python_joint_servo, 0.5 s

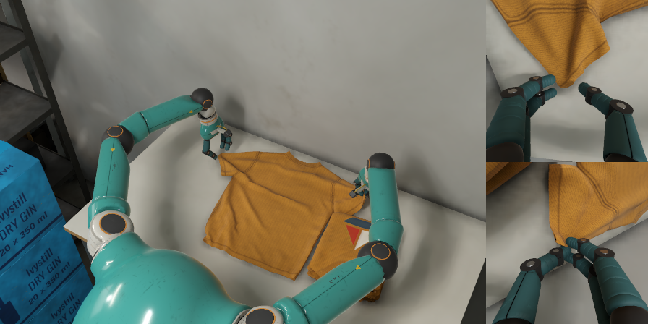R joints 111 48 -67 56 89 -69 -43, 749 -146 60, 34 26 -90, 21 92 34, 0, tips 0 -2 144, 12 6 147, -12 -2 145. L joints 108 72 -74 68 -82 80 -165, 655 358 42, 14 -9 -99, -99 7 -14, 33, tips 0 26 146, 12 -25 147, -12 -23 147. Torso joints 352. Camera -362 -589 1327, 55 46 -70, 60 -80 -5
right.servo_j([1.937, 0.842, -1.175, 0.969, 1.561, -1.203, -0.752])
right.gripper.move(0.000)
right.move_thumb(0.000, -0.002, 0.144)
right.move_index(0.012, 0.006, 0.147)
right.move_middle(-0.012, -0.002, 0.145)
left.servo_j([1.878, 1.265, -1.298, 1.179, -1.429, 1.393, -2.879])
left.gripper.move(0.033)
left.move_thumb(0.000, 0.026, 0.146)
left.move_index(0.012, -0.025, 0.147)
left.move_middle(-0.012, -0.023, 0.147)
torso.move(0.352)

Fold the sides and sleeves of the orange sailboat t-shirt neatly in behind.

right.move_thumb(0.000, 0.025, 0.125)
right.move_index(0.012, -0.020, 0.133)
right.move_middle(-0.012, -0.022, 0.133)
left.servo_j([1.902, 1.271, -1.311, 1.168, -1.450, 1.425, -2.734])
left.gripper.move(0.046)
left.move_thumb(0.000, 0.032, 0.145)
left.move_index(0.012, -0.031, 0.147)
left.move_middle(-0.012, -0.031, 0.146)
